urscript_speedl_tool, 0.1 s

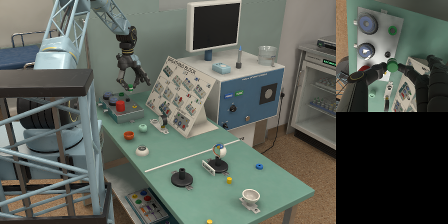R -199 654 1622, 2 100 2, 77 -3 63, 21, tips 0 -23 174, 30 99 175, 0 22 177, -30 99 175. Base. Camera 790, 0 45 89, 100 0 0

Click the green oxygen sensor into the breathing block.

speedl(in_tool([0.135, -0.041, 0.014, -0.01, -0.02, 1.45]), a=5)
rq_move(244)
set_thumb([0.000, 0.000, 0.000])
set_index([0.000, 0.000, 0.000])
set_middle([0.000, 0.000, 0.000])
set_ring([0.000, 0.000, 0.000])
set_base([0.000, 0.000, 0.00])
